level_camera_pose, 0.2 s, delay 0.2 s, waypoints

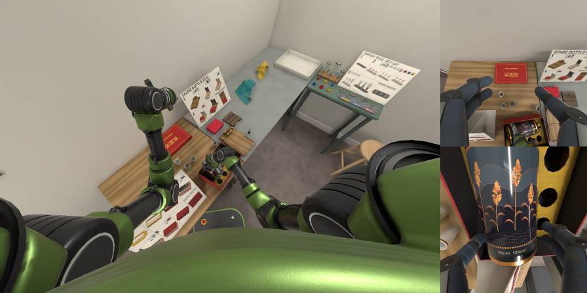R -52 903 307, -8 97 -22, 88 -3 -48, 94, tips 0 -57 146, 12 54 147, -12 54 147. L -249 486 449, -40 82 40, 71 0 71, 70, tips 0 44 145, 12 -43 146, -12 -42 147. Base. Camera 1783, 0 88 47, 100 0 0
R487726327492597478588497452094t500500500i500500500m500500500 L438621362460582540571500571070t500500500i500500500m500500500 B500500500

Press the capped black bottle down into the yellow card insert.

R490720331490597479588498452100t500497499i500503499m500502500 B501500499
